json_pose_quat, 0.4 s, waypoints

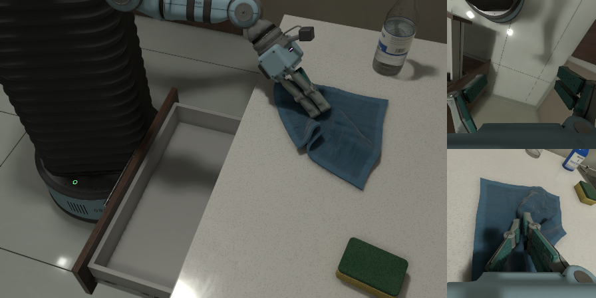R 633 -510 461, 58 -57 -58, -49 -82 31, 4. L 454 212 394, 0 0 -100, 0 100 0, 120. Camera 422 -1152 1167, 2 61 -79, 100 -6 -2
{"right": {"position": [0.633, -0.510, 0.461], "rotation": [0.252, 0.873, -0.168, 0.383], "gripper": 0.004}, "left": {"position": [0.454, 0.212, 0.394], "rotation": [0.000, 0.000, 1.000, 0.000], "gripper": 0.120}}

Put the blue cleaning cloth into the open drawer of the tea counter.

{"right": {"position": [0.558, -0.513, 0.584], "rotation": [0.234, 0.848, -0.263, 0.396], "gripper": 0.000}}
